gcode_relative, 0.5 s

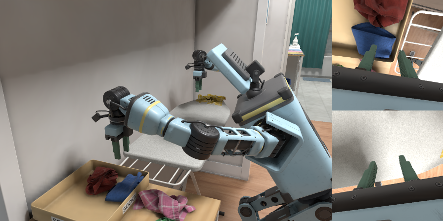R 482 -375 1040, 0 0 -100, -7 -100 0, 49. L 586 469 1005, 1 -5 -100, -11 -99 5, 47. Base. Camera 155 1249 1466, 30 -90 -33, -95 -32 -1

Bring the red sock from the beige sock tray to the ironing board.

T2 G91 G1 X40.3 Y21.2 Z32.0 A2.1 B-0.1 C1.8 S70.2
